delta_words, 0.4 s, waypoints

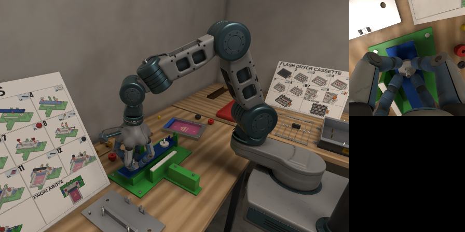R -114 472 596, -4 100 6, 13 -6 99, 29, tips 0 -24 157, 24 0 157, 0 24 157, -24 0 157. Base. Camera 551, 2 44 90, 100 -5 0

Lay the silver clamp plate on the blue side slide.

R up 9 near 1 open 5t500498500i503500501m500503500r497500500 B500500500
